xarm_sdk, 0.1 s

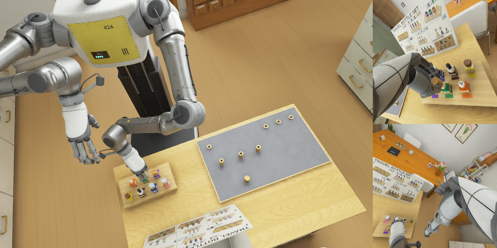R 562 10 548, 0 0 -100, 100 0 0, 104, tips 9 -10 133, 25 112 135, 7 113 135, -11 113 131. L 520 30 125, 0 1 -100, -77 -64 0, 16, tips 16 -33 134, 26 -66 135, 7 -65 136, -11 -47 60. Base. Camera 951 365 1253, -51 -9 -86, 5 99 -13
right.set_servo_cartesian([562.3, 9.6, 547.7, -179.9, 0.1, 90.0])
right.set_gripper_position(850)
right.move_thumb(8.8, -10.0, 133.1)
right.move_index(24.9, 112.2, 134.9)
right.move_middle(6.5, 112.7, 135.3)
right.move_ring(-11.4, 113.1, 131.3)
left.set_servo_cartesian([520.1, 30.1, 125.1, -180.0, 0.5, -49.9])
left.set_gripper_position(135)
left.move_thumb(15.7, -33.2, 134.0)
left.move_index(25.7, -66.3, 135.3)
left.move_middle(6.9, -65.3, 135.6)
left.move_ring(-10.8, -46.8, 60.4)
base.move(0.0, 0.0, 0.0)

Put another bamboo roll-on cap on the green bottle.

right.set_servo_cartesian([562.4, 9.8, 547.6, -179.9, 0.1, 90.0])
left.set_servo_cartesian([519.3, 30.0, 121.7, -179.9, 0.5, -49.9])
left.set_gripper_position(11)
left.move_thumb(13.7, -49.2, 129.0)
left.move_index(24.4, -59.0, 133.1)
left.move_middle(6.3, -57.1, 131.5)
left.move_ring(-10.8, -46.9, 60.4)
base.move(0.0, -0.1, 0.0)
